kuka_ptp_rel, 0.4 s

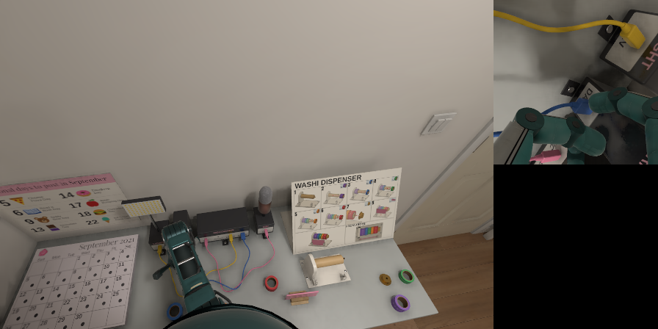R joints -19 16 71 6 -93 15, 509 148 52, 52 10 -85, 85 1 53, 27, tips 0 18 117, 20 12 145, -20 12 145. Torso joints 818. Base. Camera 109 -14 913, 67 -12 -74, -18 -98 0

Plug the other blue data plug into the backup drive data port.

PTP_REL {A1 -6.18, A2 -11.84, A3 25.04, A4 -1.68, A5 -10.43, A6 13.50}
GRIP(68.7)
SET_thumb({thumb_x 0.0, thumb_y -34.3, thumb_z 20.4})
SET_index({index_x 11.2, index_y 5.9, index_z 13.9})
SET_middle({middle_x -11.3, middle_y 6.0, middle_z 13.6})
